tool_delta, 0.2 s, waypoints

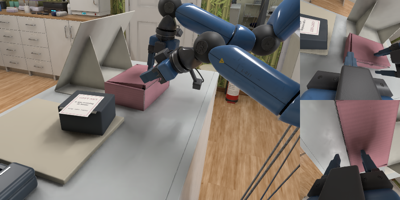R 43 286 817, -10 99 4, -90 -11 43, 66. L -6 257 678, -68 54 49, 45 -22 87, 0. Base. Camera 381, 1 44 90, 100 -3 0

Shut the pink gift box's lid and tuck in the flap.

R499498514504500500500 L506496516498483494500 B500500500
